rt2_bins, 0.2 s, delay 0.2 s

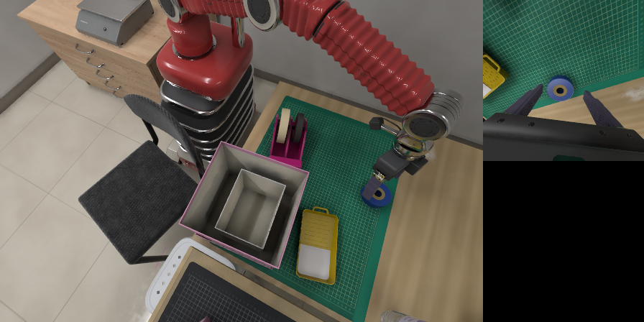R 277 793 823, 10 19 -98, -87 50 1, 104. Camera 631 545 1453, -35 -22 -91, -45 89 -4

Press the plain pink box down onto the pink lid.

0 130 131 114 128 128 128 47
